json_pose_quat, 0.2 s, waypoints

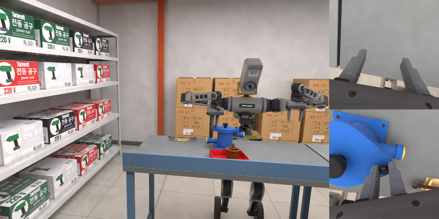R 384 -241 1002, 0 0 -100, 44 -90 0, 16. L 358 271 1066, 0 0 -100, 7 -100 0, 60. Base. Camera 2009 -240 1384, -96 -21 -17, -22 98 1
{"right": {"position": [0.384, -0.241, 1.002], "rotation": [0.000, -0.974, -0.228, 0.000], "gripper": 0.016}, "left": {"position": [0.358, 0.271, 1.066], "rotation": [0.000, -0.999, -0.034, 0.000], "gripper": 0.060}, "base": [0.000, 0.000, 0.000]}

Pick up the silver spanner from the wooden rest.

{"right": {"rotation": [0.000, -0.984, -0.179, 0.000], "gripper": 0.000}, "left": {"rotation": [0.000, -0.999, -0.034, 0.001]}}
